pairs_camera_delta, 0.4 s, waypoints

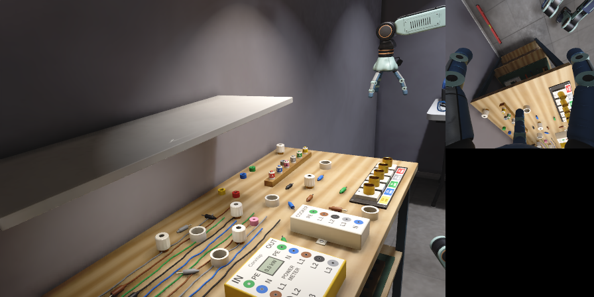R 699 -245 1470, 9 95 30, -3 30 -95, 142, tips 0 -82 147, 71 41 147, -71 41 147. Base. Camera 514, -9 -95 -30

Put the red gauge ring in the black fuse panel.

position x=-1 y=+0 z=-1 | base forward=+8 left=+22 turn_left=-1.6
